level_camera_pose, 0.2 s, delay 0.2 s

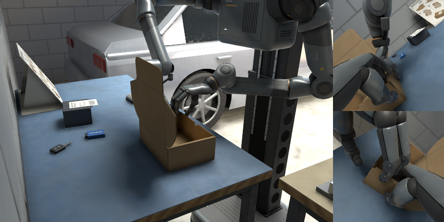R -17 471 1005, -4 99 11, 40 11 -91, 6, tips 16 41 122, 25 64 124, 6 64 121, -14 65 120. L 51 421 1035, -42 89 -16, 83 45 32, 46, tips 17 -16 123, 26 -77 125, 6 -78 125, -15 -78 121. Base. Camera 1306, 0 38 93, 100 1 0
R496618501496599511540511409006t500500500i500500500m500500500r500500500 L513605509458589484583545532046t500500500i500500500m500500500r500500500 B500500500

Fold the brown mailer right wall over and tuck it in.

R496617501500600504541503409000t500503499i500499500m500499500r500499500 L512610509462591486586541532043i500501500m500506502
